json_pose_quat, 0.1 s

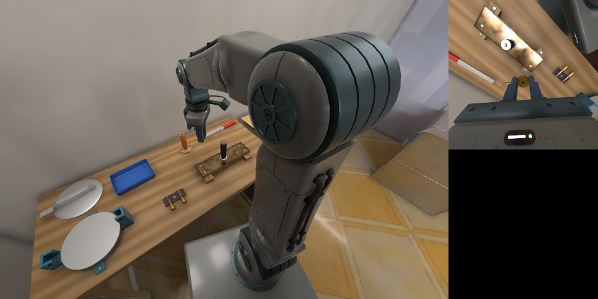R 437 77 178, -1 0 -100, -89 46 1, 23. Camera -1 127 580, 65 -20 -74, -29 -96 0
{"arm": {"position": [0.437, 0.077, 0.178], "rotation": [0.005, 0.522, -0.853, -0.001], "gripper": 0.023}}

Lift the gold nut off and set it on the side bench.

{"arm": {"position": [0.440, 0.130, 0.159], "rotation": [0.005, 0.434, -0.901, -0.001], "gripper": 0.000}}
